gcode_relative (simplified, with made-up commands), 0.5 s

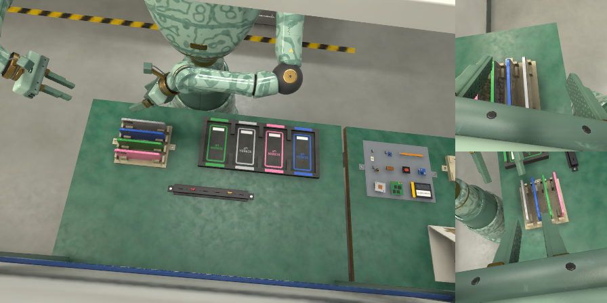R 440 -330 317, -3 70 -71, 100 4 0, 28. L 369 -155 208, 4 -73 -68, -94 20 -28, 98. Base. Camera 862 115 1131, -35 3 -94, -12 99 8

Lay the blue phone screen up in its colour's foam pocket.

T1 G91 G1 X-0.5 Y1.8 Z-3.5
T2 G91 G1 X-26.0 Y80.1 Z-23.3 A-17.0 B-3.2 C-4.3 S98.5
